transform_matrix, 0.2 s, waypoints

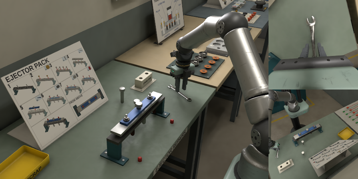R 498 -416 32, 0 0 -100, -47 -88 0, 30. Camera 11 841 795, 44 -74 -50, -86 -52 1
matrix: 0.882 -0.472 -0.003 0.498 -0.472 -0.882 0.000 -0.416 -0.003 0.002 -1.000 0.032; gripper: 0.030

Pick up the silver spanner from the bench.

matrix: 0.882 -0.471 -0.002 0.499 -0.471 -0.882 -0.003 -0.415 0.000 0.003 -1.000 0.018
